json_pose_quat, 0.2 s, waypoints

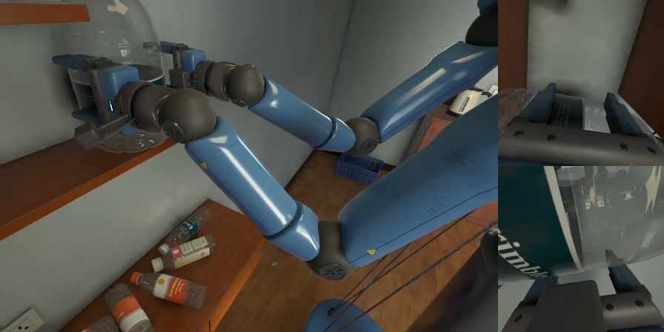R 713 195 618, 100 8 1, -1 0 100, 78. L 696 380 618, 99 11 0, 0 0 100, 78. Camera 245 600 760, 39 -73 -56, -86 -50 6
{"right": {"position": [0.713, 0.195, 0.618], "rotation": [0.480, 0.478, 0.518, 0.522], "gripper": 0.078}, "left": {"position": [0.696, 0.380, 0.618], "rotation": [0.473, 0.473, 0.527, 0.525], "gripper": 0.078}}

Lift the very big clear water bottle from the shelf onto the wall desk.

{"right": {"position": [0.711, 0.202, 0.618], "rotation": [0.478, 0.475, 0.521, 0.523]}, "left": {"position": [0.697, 0.373, 0.618], "rotation": [0.476, 0.476, 0.524, 0.522]}}
